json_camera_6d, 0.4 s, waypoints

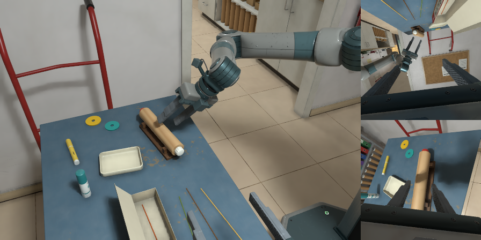R -36 -1 1010, -62 51 59, 73 10 68, 61. L 88 180 618, -33 -53 78, -94 20 -27, 128. Camera 1544, -1 -78 -63
{"right": {"position": [-0.036, -0.001, 1.010], "rotation": [-0.291, -0.852, 0.435, 0.730, 0.096, 0.676], "gripper": 0.061}, "left": {"position": [0.088, 0.180, 0.618], "rotation": [0.012, 0.823, 0.568, -0.943, 0.199, -0.268], "gripper": 0.128}}

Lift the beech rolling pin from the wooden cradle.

{"right": {"position": [-0.067, 0.030, 1.040], "rotation": [-0.291, -0.853, 0.434, 0.731, 0.095, 0.675], "gripper": 0.061}, "left": {"position": [0.088, 0.180, 0.618], "rotation": [0.011, 0.823, 0.568, -0.943, 0.198, -0.269], "gripper": 0.128}}
